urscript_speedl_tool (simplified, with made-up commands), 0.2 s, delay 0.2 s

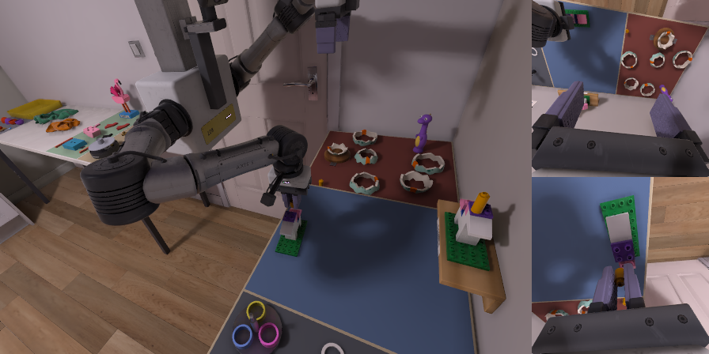R 3 467 480, 1 100 0, -93 1 36, 14. L 136 134 638, 0 100 0, 48 0 88, 94. Base. Camera 601, -9 62 78, 99 15 0

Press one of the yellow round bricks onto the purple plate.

right: speedl(in_tool([0.011, 0.010, 0.027, 0.00, 0.00, 0.00]), a=5)
right: rq_move(254)
left: speedl(in_tool([0.000, 0.000, 0.000, 0.00, 0.00, 0.00]), a=5)
left: rq_move(0)
set_base([0.000, 0.000, 0.00])
